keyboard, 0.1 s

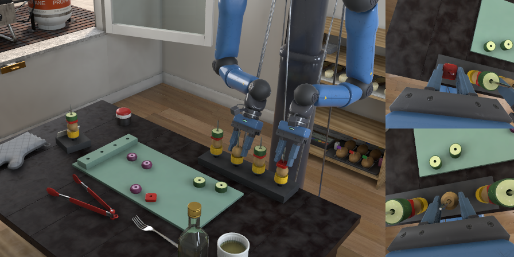R 180 905 1487, -30 88 -36, -77 0 64, 43. L 319 871 1373, -28 88 -38, -81 0 59, 34. Base. Camera 993, 1 48 88, 100 -2 0

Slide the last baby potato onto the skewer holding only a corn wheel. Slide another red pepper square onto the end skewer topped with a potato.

R> f1 z6 L> z13
